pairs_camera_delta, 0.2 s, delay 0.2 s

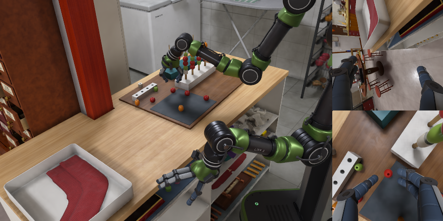R 31 -164 1617, 8 69 72, 100 -9 -2, 40, tips 0 -29 145, 12 28 146, -12 28 147. L 34 260 970, -74 64 20, 63 55 55, 126, tips 0 75 145, 12 -74 147, -12 -74 147. Base. Camera 861, -6 -83 -56

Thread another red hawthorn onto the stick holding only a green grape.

R: position x=+2 y=+16 z=+4 rotation rx=-0.1 ry=-0.1 rz=+0.1 grip=+1 thumb thumb_x=+0 thumb_y=-1 thumb_z=+0 index index_x=+0 index_y=+0 index_z=+0 middle middle_x=+0 middle_y=+1 middle_z=+0 | L: position x=+0 y=+0 z=+0 | base forward=+0 left=+0 turn_left=+0.0
